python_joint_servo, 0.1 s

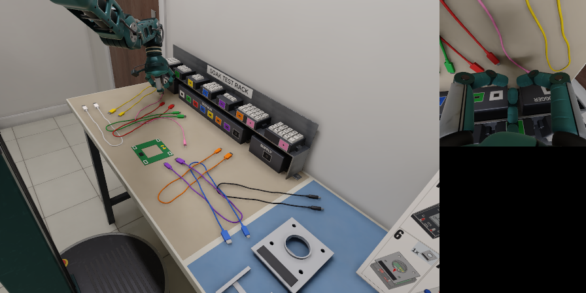R joints -42 46 41 -15 -112 -13, 488 316 49, 24 8 -97, 53 82 20, 17, tips 0 -18 135, 14 8 135, -15 9 136. Torso joints 715. Base. Camera -30 -603 554, 56 57 -60, 76 -64 9
arm.servo_j([-0.739, 0.799, 0.714, -0.260, -1.963, -0.230])
arm.gripper.move(0.017)
arm.move_thumb(0.000, -0.018, 0.135)
arm.move_index(0.014, 0.008, 0.135)
arm.move_middle(-0.015, 0.009, 0.136)
torso.move(0.715)
base.move(0.000, 0.000, 0.000)

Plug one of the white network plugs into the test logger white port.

arm.servo_j([-0.689, 0.835, 0.641, -0.088, -1.963, 0.037])
arm.gripper.move(0.015)
arm.move_thumb(0.000, -0.018, 0.136)
arm.move_index(0.014, 0.008, 0.136)
arm.move_middle(-0.015, 0.009, 0.137)
